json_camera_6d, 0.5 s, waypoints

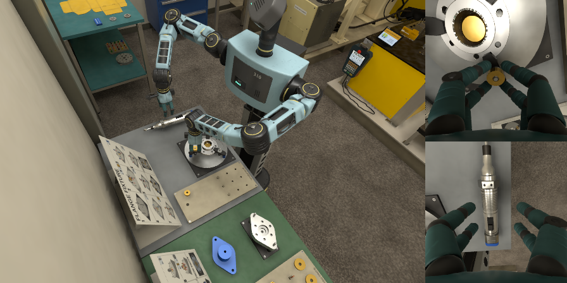R -247 -173 1323, -5 59 81, -43 -74 51, 59, tips 19 -38 131, 19 38 131, -19 37 131, -19 -38 131. L -86 34 1230, -5 59 81, 7 81 -58, 13, tips 19 14 131, 19 -15 131, -19 -15 131, -19 15 131. Base. Camera 1079, 5 -59 -81
{"right": {"position": [-0.247, -0.173, 1.323], "rotation": [-0.902, 0.321, -0.289, -0.429, -0.744, 0.513], "gripper": 0.059, "thumb": [0.019, -0.038, 0.131], "index": [0.019, 0.038, 0.131], "middle": [-0.019, 0.037, 0.131], "ring": [-0.019, -0.038, 0.131]}, "left": {"position": [-0.086, 0.034, 1.230], "rotation": [0.997, -0.024, 0.079, 0.066, 0.809, -0.584], "gripper": 0.013, "thumb": [0.019, 0.014, 0.131], "index": [0.019, -0.015, 0.131], "middle": [-0.019, -0.015, 0.131], "ring": [-0.019, 0.015, 0.131]}, "base": [0.000, 0.000, 0.000]}

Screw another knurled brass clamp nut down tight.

{"right": {"position": [-0.247, -0.173, 1.323], "rotation": [-0.902, 0.320, -0.288, -0.428, -0.744, 0.513], "gripper": 0.059, "thumb": [0.018, -0.038, 0.131], "index": [0.019, 0.038, 0.131], "middle": [-0.019, 0.038, 0.131], "ring": [-0.019, -0.038, 0.131]}, "left": {"position": [-0.086, 0.034, 1.230], "rotation": [0.997, -0.022, 0.078, 0.064, 0.809, -0.585], "gripper": 0.000, "thumb": [0.019, 0.005, 0.130], "index": [0.019, -0.004, 0.129], "middle": [-0.019, -0.004, 0.129], "ring": [-0.019, 0.004, 0.129]}, "base": [0.000, 0.000, 0.000]}
